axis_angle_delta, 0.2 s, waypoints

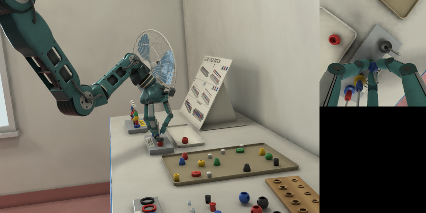R 474 224 845, -2 -20 -98, -100 1 2, 17, tips 0 -16 152, 15 8 153, -15 9 153. Base. Camera 182 -1030 1163, 23 96 -18, 96 -25 -9

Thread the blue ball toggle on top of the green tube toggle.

position: 0.0 0.0 2.6; gripper: 2.0; thumb: 0.0 -0.1 0.0; index: 0.2 0.1 0.0; middle: -0.1 0.0 0.0
base: 0.0 0.0 0.0
